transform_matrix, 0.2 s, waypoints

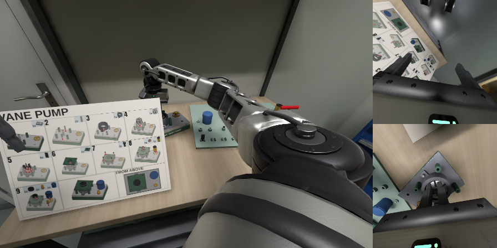R 520 -398 108, 0 0 -100, 79 62 0, 14. L 402 39 288, 0 0 -100, 0 100 0, 110. Base. Head -52 36. Camera 94 -69 437, 50 -64 -59, -79 -62 0
right matrix: -0.618 0.786 -0.003 0.520 0.786 0.618 -0.003 -0.398 -0.001 -0.004 -1.000 0.108; gripper: 0.014
left matrix: -1.000 0.000 0.000 0.402 0.000 1.000 0.000 0.039 0.000 0.000 -1.000 0.288; gripper: 0.110
base: 0.000 0.000 0.000
head: -0.908 0.629

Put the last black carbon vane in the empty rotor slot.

right matrix: -0.015 1.000 -0.003 0.457 1.000 0.015 -0.004 -0.448 -0.004 -0.003 -1.000 0.148; gripper: 0.022
left matrix: -1.000 0.000 0.000 0.402 0.000 1.000 0.000 0.038 0.000 0.000 -1.000 0.288
head: -0.907 0.629
